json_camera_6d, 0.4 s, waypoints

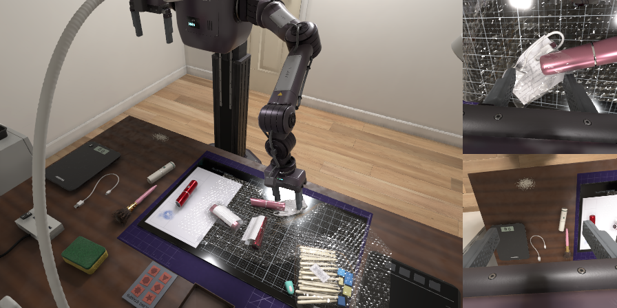R -238 -365 915, -1 77 64, 87 32 -38, 110. L 173 145 903, 20 83 52, -79 -18 59, 62. Camera 716, 1 -77 -63
{"right": {"position": [-0.238, -0.365, 0.915], "rotation": [0.497, -0.546, 0.674, 0.868, 0.324, -0.376], "gripper": 0.110}, "left": {"position": [0.173, 0.145, 0.903], "rotation": [-0.580, 0.532, -0.617, -0.790, -0.181, 0.586], "gripper": 0.062}}

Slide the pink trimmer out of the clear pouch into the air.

{"right": {"position": [-0.238, -0.365, 0.915], "rotation": [0.496, -0.547, 0.674, 0.868, 0.325, -0.376], "gripper": 0.110}, "left": {"position": [0.165, 0.122, 0.885], "rotation": [-0.653, 0.525, -0.546, -0.722, -0.213, 0.659], "gripper": 0.062}}
